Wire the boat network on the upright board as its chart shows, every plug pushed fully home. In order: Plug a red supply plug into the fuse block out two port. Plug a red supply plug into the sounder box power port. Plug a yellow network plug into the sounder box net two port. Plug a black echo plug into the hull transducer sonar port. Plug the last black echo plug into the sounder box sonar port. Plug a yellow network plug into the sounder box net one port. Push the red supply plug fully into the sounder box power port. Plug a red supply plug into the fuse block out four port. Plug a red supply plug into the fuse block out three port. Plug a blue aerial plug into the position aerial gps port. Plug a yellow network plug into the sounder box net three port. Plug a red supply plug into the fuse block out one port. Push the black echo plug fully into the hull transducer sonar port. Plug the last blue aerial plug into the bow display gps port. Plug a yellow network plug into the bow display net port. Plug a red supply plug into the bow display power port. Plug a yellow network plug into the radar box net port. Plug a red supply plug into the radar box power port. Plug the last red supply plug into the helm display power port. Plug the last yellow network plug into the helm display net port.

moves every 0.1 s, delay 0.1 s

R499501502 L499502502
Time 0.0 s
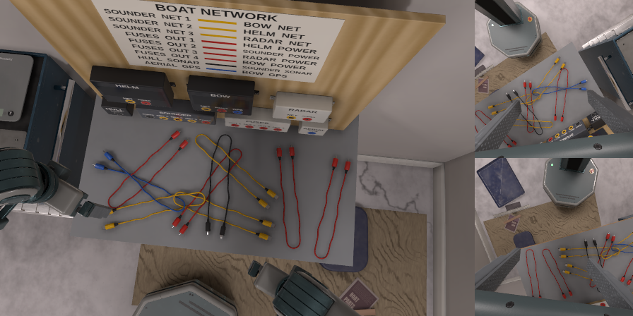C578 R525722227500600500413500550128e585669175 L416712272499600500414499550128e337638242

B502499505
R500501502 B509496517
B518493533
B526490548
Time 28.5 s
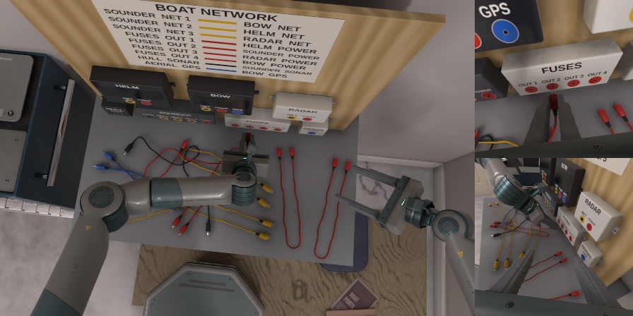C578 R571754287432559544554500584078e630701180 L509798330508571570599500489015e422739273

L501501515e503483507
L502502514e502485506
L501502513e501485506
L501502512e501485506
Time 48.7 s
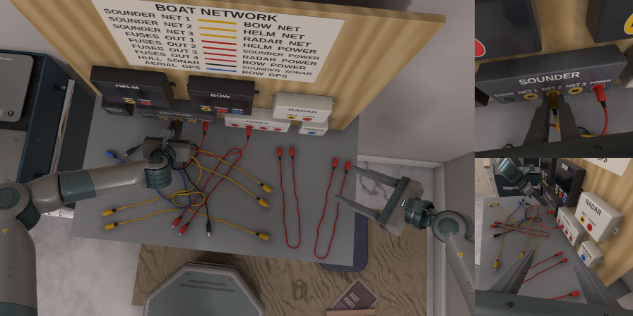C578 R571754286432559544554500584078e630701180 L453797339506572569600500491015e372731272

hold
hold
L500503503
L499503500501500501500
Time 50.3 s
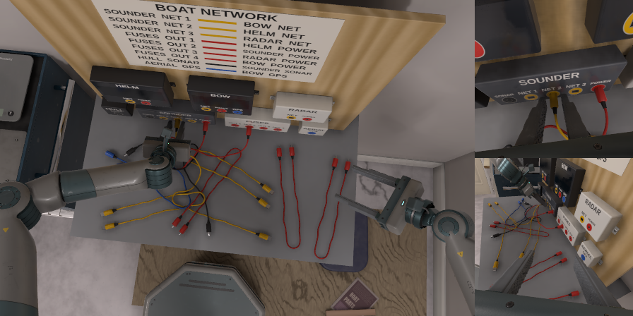C578 R571754287432559544554500584078e630701180 L453797339506571570600501491029e372731272

L497488486499499500500e487488500
L494481477498497500500e485485500
L486481471495491500506
L477486471490483500500
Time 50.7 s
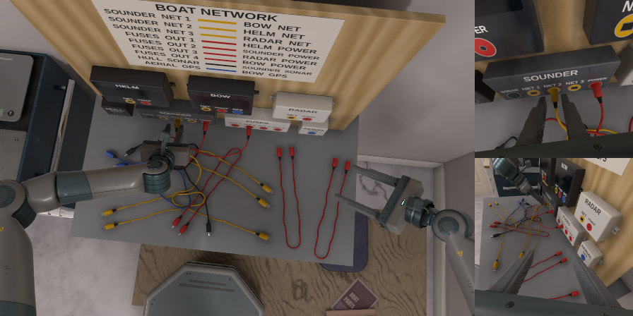C578 R571754287432559544554500584078e630701180 L452793334505572569600501493031e370729273

L469496474486474499507
L465505479484467498500
L464511484484462497506e507504501
L464513488486459496500e508505501
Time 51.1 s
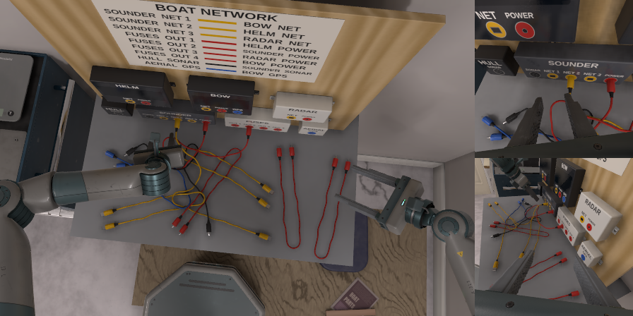C578 R571754287432559544554500584078e630701180 L443791326488581558598499520048e369728273

L466513491489458496507e507504501
L468513490492457496500e506498503
L468514489496457498507e504492504
L468514488499457500500e504483507
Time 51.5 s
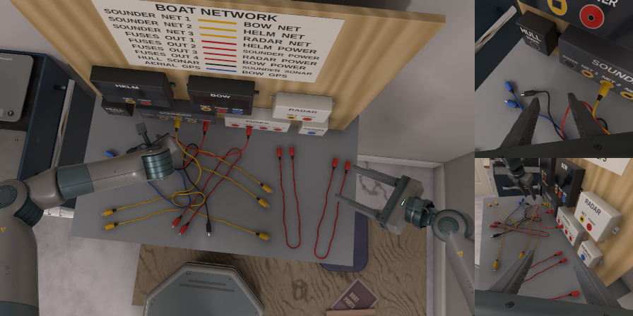C578 R571754287432559544554500584078e630701180 L432794322470588538578500562062e373730273

L468516489501457502507e505484507
L468516493503457504500e508490506
L469517499503458507506e513497505
L473516508503461509500e519502504
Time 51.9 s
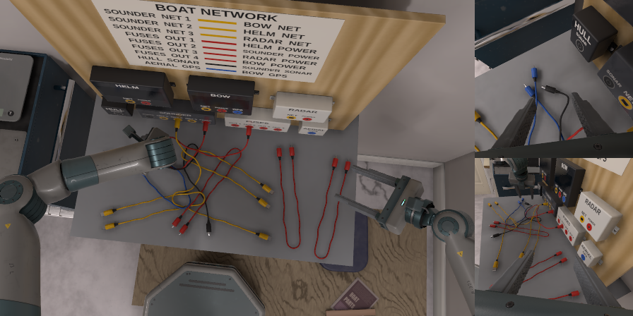C578 R571754287432559544554500584078e630701180 L422799318454587521541500591075e376727276

L479514513502468509500
L485511514501476507500
L491508510501485504500
L495505507
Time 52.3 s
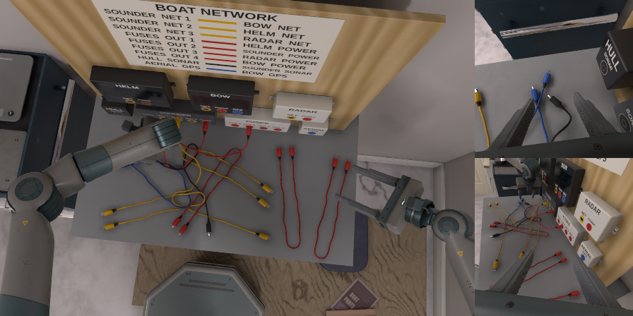C578 R571754287432559544554500584078e630701180 L415803322442581503505500600075e387729277

hold
hold
hold
hold
hold
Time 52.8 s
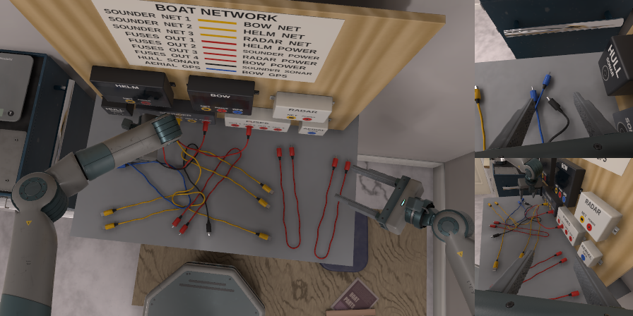C578 R571754287432559544554500584078e630701180 L414803322441581502503499600075e388729277

hold
L500503503
L500503503499500500500
hold
L501503503
hold
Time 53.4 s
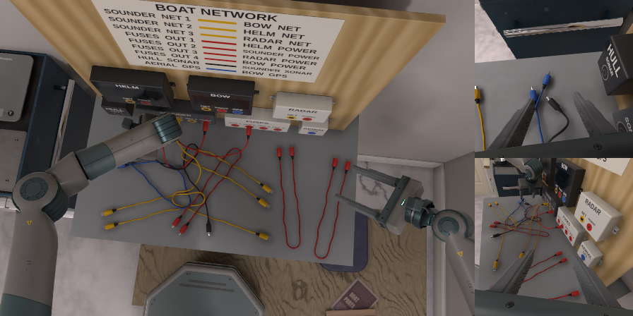C578 R571754287432559544554500584078e630701180 L414803322441581502503500600075e388729277

hold
hold
L498507502500499500468
L496513501500497500500
L493522501500495500500
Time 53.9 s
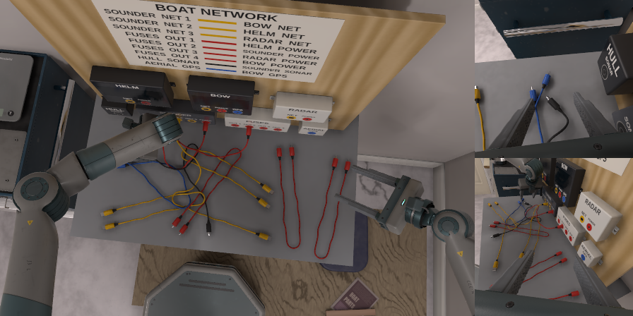C578 R571754287432559544554500584078e630701180 L414803322441581502503500600073e388729278

L492529500500494500500
L494532501500495500500
L496530501500496500500
L498525502
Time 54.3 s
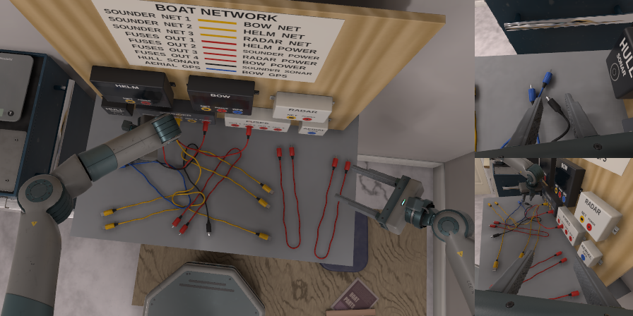C578 R571754287432559544554500584078e630701180 L412810322441581498497500600043e390733276

L499517502
L500511503
L500507503500500500495
L500504504
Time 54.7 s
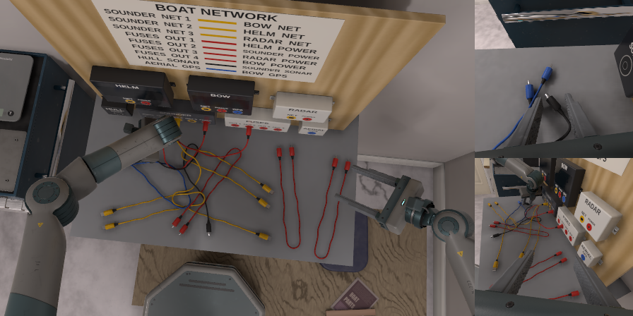C578 R571754287432559544554500584078e630701180 L412816322441581497495500600043e392736275

L500503505
hold
hold
hold
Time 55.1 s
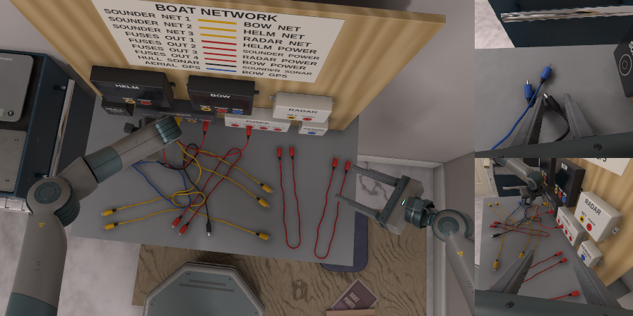C578 R571754287432559544554500584078e630701180 L412816322441581497495500600038e392736275

L500503503500500499462
hold
hold
L500504502499500500500
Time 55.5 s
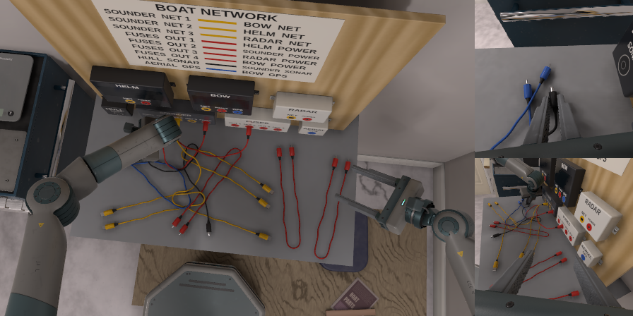C578 R571754287432559544554500584078e630701180 L412816322441581498495499600015e392736275

L500502502
L500498502
L500493503
L500487503
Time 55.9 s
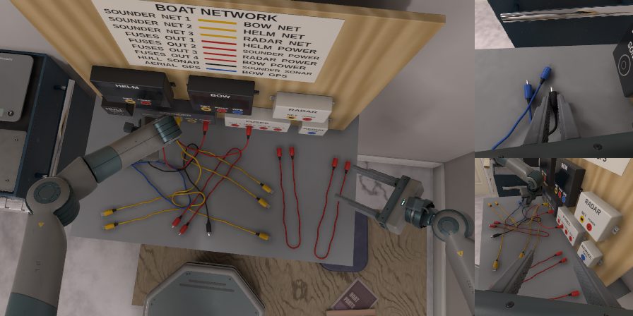C578 R571754287432559544554500584078e630701180 L412816322441581497495500600015e392736275

L500483503
L500484502
L500488502
L500494502
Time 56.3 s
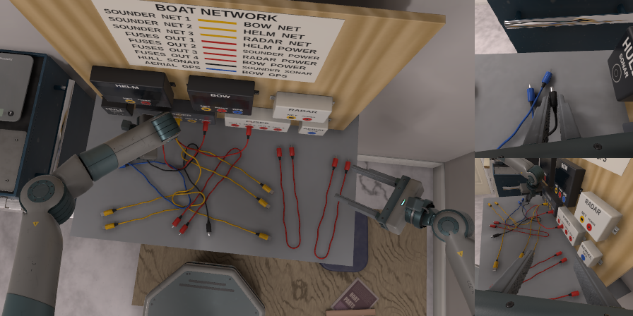C578 R571754287432559544554500584078e630701180 L412810322441581497495500600015e390733276

hold
hold
hold
hold
L499500500500504498500
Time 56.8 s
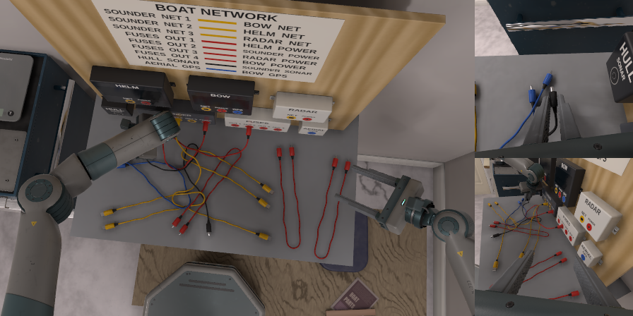C578 R571754287432559544554500584078e630701180 L412808322441581497495500600015e390732277

L497497498500510496500
L495492495499520492500
L492488493498529489500
L492487495497536488500
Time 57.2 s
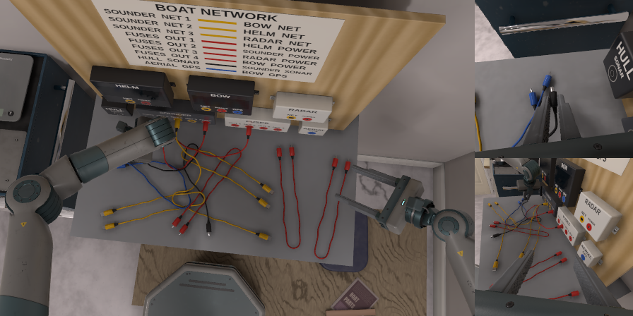C578 R571754287432559544554500584078e630701180 L411806321445584505508500600015e383731276

L492488499496540488500
L493490506495542491500
L493491512495544493500
L492491515496545496500e449473482
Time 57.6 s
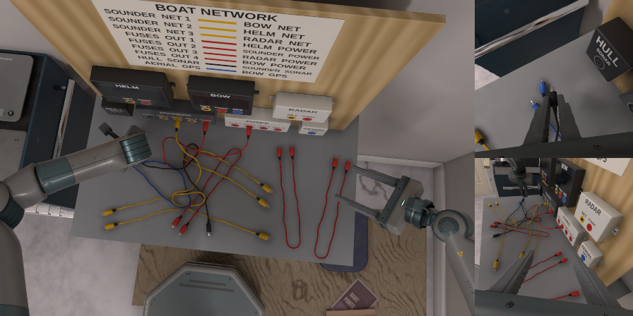C578 R571754287432559544554500584078e630701180 L408802320462590522550500587015e364725272

L491491516498545498500e450473480
L491491517501545500500e452475478
L491490518504544501500e454477476
L493490520507544502500
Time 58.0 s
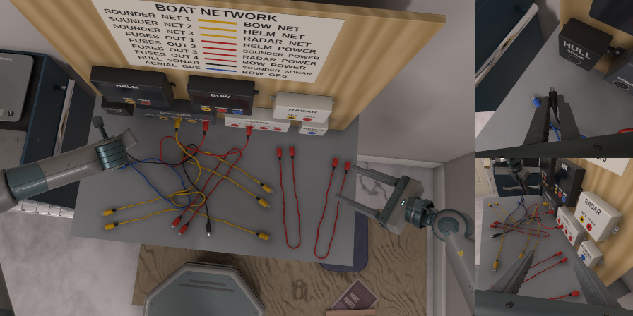C578 R571754287432559544554500584078e630701180 L406798325478591536586500552015e351718267

L496489522509543502500
L499493522510540502500
L500497523511535501500
L501506523509526500500
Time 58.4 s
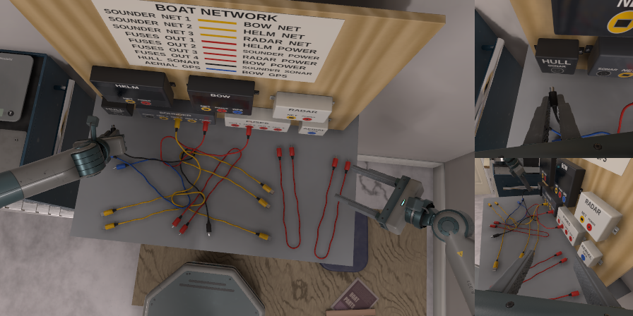C578 R571754287432559544554500584078e630701180 L405794331496586551600500508015e340714261

L501513523506517500500
L501515519
L501513515
L500509509e494496496
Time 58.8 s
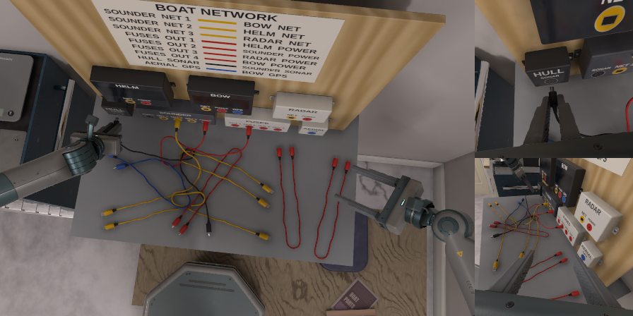C578 R571754287432559544554500584078e630701180 L405797338506583556599500489015e337715258

hold
hold
hold
hold
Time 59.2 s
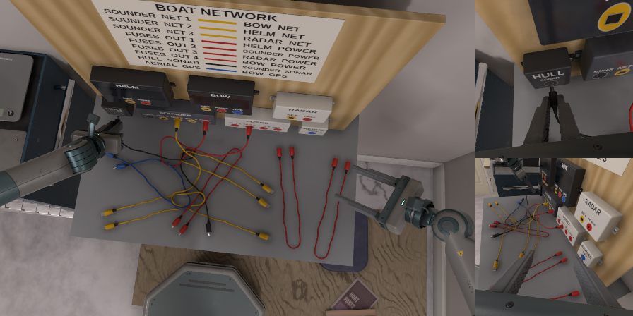C578 R571754287432559544554500584078e630701180 L405798339507582556599500489015e338715259

hold
hold
hold
L499502501
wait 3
L499503504
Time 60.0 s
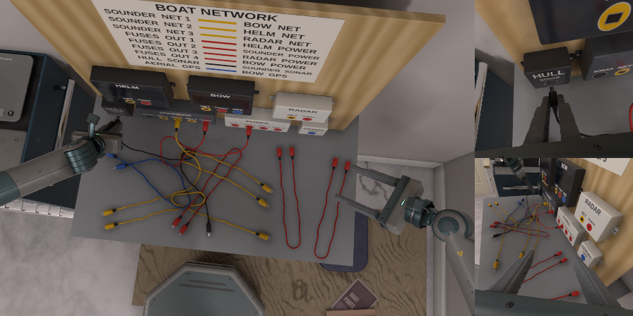C578 R571754287432559544554500584078e630701180 L405798339506582556599500489015e338715259

L499503507
L500502511
L500502513
L501502515
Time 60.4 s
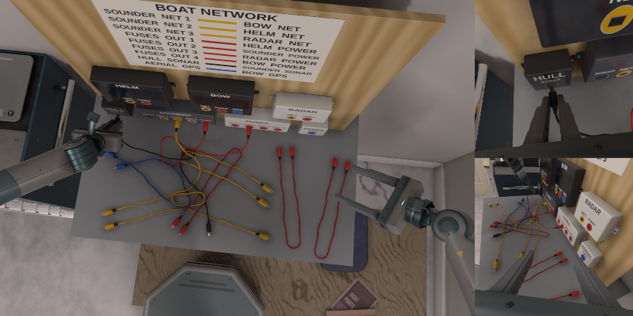C578 R571754287432559544554500584078e630701180 L405798340506582556599500489015e339715259

L500502515
L500503514
L500503513
hold
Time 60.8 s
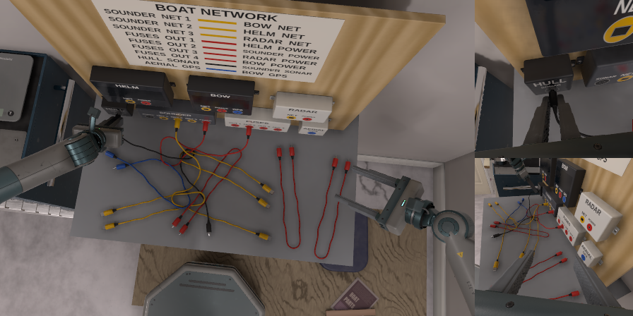C578 R571754287432559544554500584078e630701180 L406798343507583555599500488015e340715261

hold
hold
hold
hold
L499503503
